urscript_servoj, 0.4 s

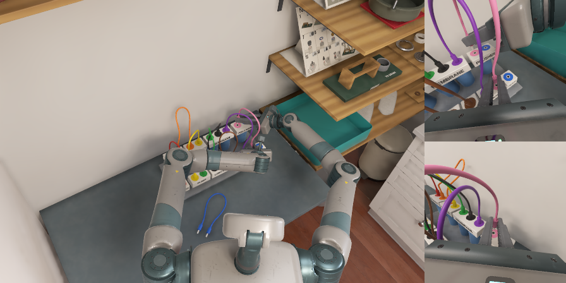R joints 75 29 -80 60 134 -35 -64, 871 -71 175, 44 82 -38, 88 -47 0, 13. L joints 83 -1 -102 83 30 -78 98, 763 -127 103, 80 -1 -61, -1 -100 0, 11. Torso joints 688. Base. Camera -363 144 1559, 62 -5 -78, -4 -100 3
servoj([1.3117, 0.5131, -1.3970, 1.0518, 2.3450, -0.6193, -1.1253]) # right
rq_move(229) # right
servoj([1.4416, -0.0163, -1.7856, 1.4494, 0.5155, -1.3616, 1.7023]) # left
rq_move(233) # left
set_torso([0.688])
set_base([0.000, 0.000, 0.0000])

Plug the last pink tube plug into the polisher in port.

servoj([1.2990, 0.5094, -1.3901, 1.0449, 2.3405, -0.6183, -1.1341]) # right
rq_move(254) # right
servoj([1.4277, -0.0181, -1.7885, 1.4283, 0.5036, -1.3435, 1.6979]) # left
rq_move(255) # left
set_base([0.000, 0.000, 0.0001])
